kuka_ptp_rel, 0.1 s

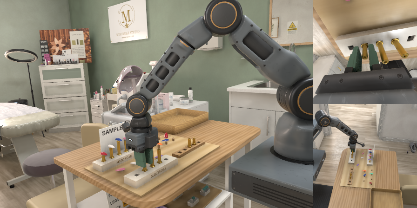R joints -37 38 102 0 41 34, 430 279 66, -1 -1 -100, 6 -100 1, 20. Torso joints 518. Base. Camera -126 741 391, 71 -68 -19, -70 -71 -5

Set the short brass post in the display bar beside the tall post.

PTP_REL {A1 0.00, A2 -0.69, A3 0.05, A4 0.00, A5 0.63, A6 0.00}
GRIP(25.5)
